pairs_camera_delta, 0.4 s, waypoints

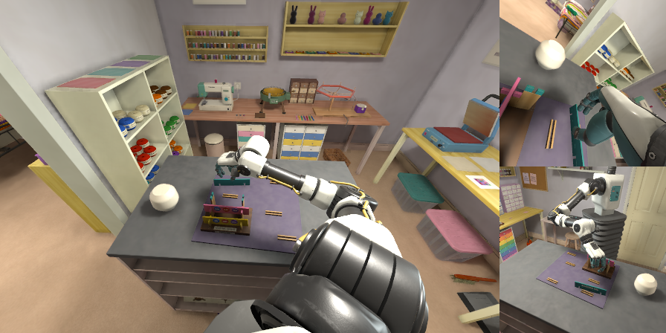R -94 39 761, -8 65 76, -88 -40 25, 31, tips 15 23 124, 23 70 126, 7 70 125, -10 40 66, -21 39 60. Base. Head -49 41. Camera 655, 0 -76 -66

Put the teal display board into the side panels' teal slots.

position x=+5 y=-10 z=+37 rotation rx=-2.7 ry=+20.8 rz=+19.3 grip=+1 thumb thumb_x=+0 thumb_y=+0 thumb_z=+0 middle middle_x=+0 middle_y=+0 middle_z=+0 ring ring_x=+0 ring_y=+0 ring_z=+0 little little_x=-1 little_y=+0 little_z=-1 | base forward=+0 left=+0 turn_left=+0.0 | head pan=+0.1 tilt=+0.0
